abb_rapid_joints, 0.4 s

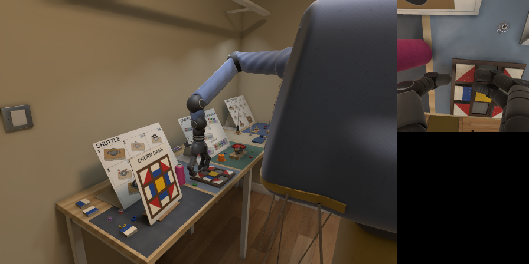R joints 96 42 -124 125 -62 -13 -98, 561 -215 36, 1 1 -100, -7 -100 -1, 45, tips 0 -34 159, 15 33 160, -15 33 161. Torso joints 764. Base. Camera 39 738 579, 46 -84 -29, -88 -48 0
MoveAbsJ [96.0,42.4,-123.8,125.2,-62.0,-13.3,-97.5], vmax, fine, tool0;
g_MoveTo 44.8;
Set_thumb [0.0,-34.2,158.8];
Set_index [15.2,32.8,160.4];
Set_middle [-15.2,33.4,160.5];
Set_torso [763.7];
Set_base [0.0,0.0,0.0];

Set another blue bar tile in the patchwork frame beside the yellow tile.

MoveAbsJ [99.5,34.9,-120.7,131.1,-65.5,-10.6,-95.7], vmax, fine, tool0;
g_MoveTo 44.7;
Set_thumb [0.0,-34.5,158.9];
Set_index [15.2,33.6,160.3];
Set_middle [-15.2,33.5,160.4];
Set_torso [765.5];
